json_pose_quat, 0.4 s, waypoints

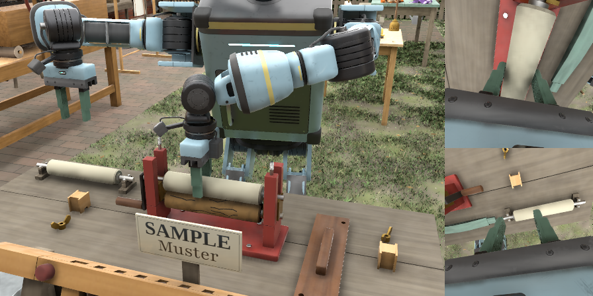R 401 -412 237, 0 0 -100, -12 -99 0, 49. L 483 -85 118, 0 0 -100, -99 12 0, 44. Base. Camera 1323 136 581, -90 -19 -39, -20 98 -1
{"right": {"position": [0.401, -0.412, 0.237], "rotation": [0.001, 0.998, -0.062, 0.002], "gripper": 0.049}, "left": {"position": [0.483, -0.085, 0.118], "rotation": [0.002, -0.662, 0.749, 0.000], "gripper": 0.044}, "base": [0.000, 0.000, 0.000]}

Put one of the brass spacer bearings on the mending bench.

{"right": {"position": [0.401, -0.412, 0.236], "rotation": [0.000, 0.998, -0.062, 0.002]}, "left": {"position": [0.483, -0.085, 0.140], "rotation": [0.001, -0.662, 0.749, 0.000], "gripper": 0.034}}
